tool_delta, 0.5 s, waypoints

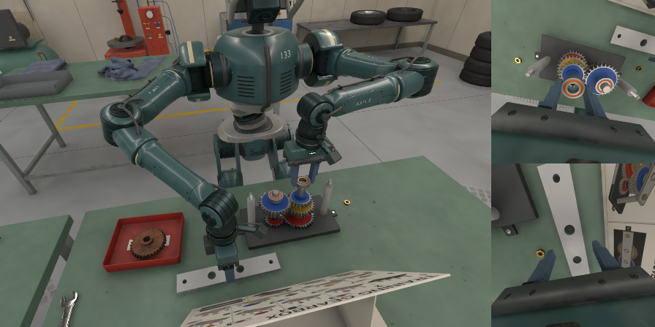R -66 593 339, 0 100 0, 22 0 -98, 70. L 139 467 508, -2 100 0, -98 -2 -21, 40. Base. Camera 1443, -2 62 78, 100 3 0

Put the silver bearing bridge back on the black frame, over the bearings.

R501500533500500500500 L499499517500500500491 B500500500
